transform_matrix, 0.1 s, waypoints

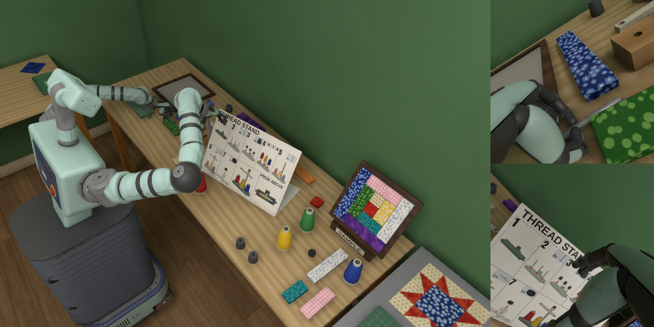R 530 -206 339, 0 0 -100, 100 0 0, 81, tips 13 -10 103, 18 89 104, 3 90 105. L 607 330 -3, 3 -27 -96, -99 -13 0, 0, tips 15 -30 90, 16 -46 91, 5 -38 53. Base. Camera -60 -1133 1287, 43 54 -72, 78 -63 1
right matrix: 0.001 1.000 0.000 0.530 1.000 -0.001 0.000 -0.206 0.000 0.000 -1.000 0.339; gripper: 0.081; thumb: 0.013 -0.010 0.103; index: 0.018 0.089 0.104; middle: 0.003 0.090 0.105
left matrix: 0.123 -0.992 0.032 0.607 -0.955 -0.127 -0.267 0.330 0.269 0.003 -0.963 -0.003; gripper: 0.000; thumb: 0.015 -0.030 0.090; index: 0.016 -0.046 0.091; middle: 0.005 -0.038 0.053
base: 0.000 0.000 0.000

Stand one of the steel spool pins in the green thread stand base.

right matrix: 0.001 1.000 -0.001 0.531 1.000 -0.001 0.000 -0.205 0.000 -0.001 -1.000 0.339
left matrix: 0.115 -0.992 0.053 0.609 -0.898 -0.127 -0.422 0.329 0.425 0.001 -0.905 -0.003; thumb: 0.016 -0.035 0.088; index: 0.017 -0.041 0.089
base: 0.000 0.001 0.000
